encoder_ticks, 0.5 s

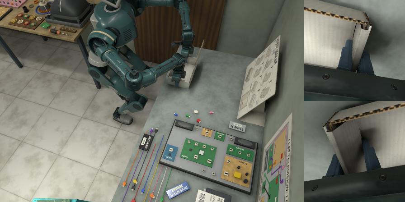R joints 86 37 -97 98 86 -81 62, 469 -150 740, 0 0 -100, 2 100 0, 30. L joints 87 22 -97 91 87 -81 68, 468 53 748, 0 -1 -100, 3 100 -1, 9. Torso joints 241. Base. Camera 705 -1056 1876, -25 52 -81, 94 33 -7
3028,2469,943,3158,3024,1127,2753,30,3041,2295,942,3081,3043,1122,2819,9,241,0,0,2048

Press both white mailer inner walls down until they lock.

3041,2458,941,3157,3024,1103,2764,29,3037,2309,929,3125,2988,1151,2860,0,242,0,0,2048
